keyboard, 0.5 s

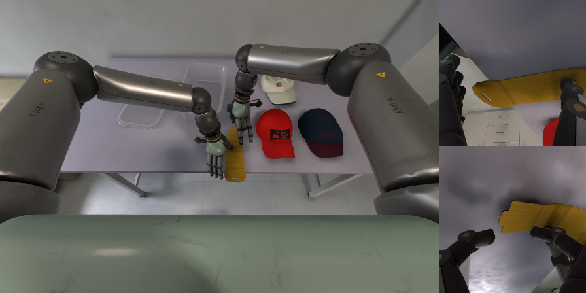R 74 613 456, -8 98 -16, 36 -12 -93, 42, tips 0 -31 128, 23 102 129, 0 29 130, -23 102 129. L 18 643 302, 26 95 -18, 44 5 90, 126, tips 0 76 145, 23 -74 147, 0 -74 147, -23 -74 147. Base. Head 0 60. Camera 1414, 0 87 50, 100 0 0

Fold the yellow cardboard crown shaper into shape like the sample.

R> d1 f34 s6 k4 e15 x1
